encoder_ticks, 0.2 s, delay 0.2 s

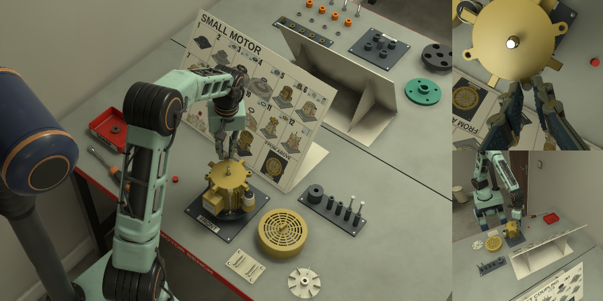R joints -32 31 -14 98 9 53 146, 502 186 180, 0 0 -100, -75 66 0, 16. Torso joints 428. Base. Camera -235 -499 1458, 45 42 -78, 69 -72 1
1680,2396,1886,3162,2149,2647,3707,16,428,0,0,2048

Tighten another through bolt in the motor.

1693,2394,1902,3165,2139,2643,3644,16,428,0,0,2048
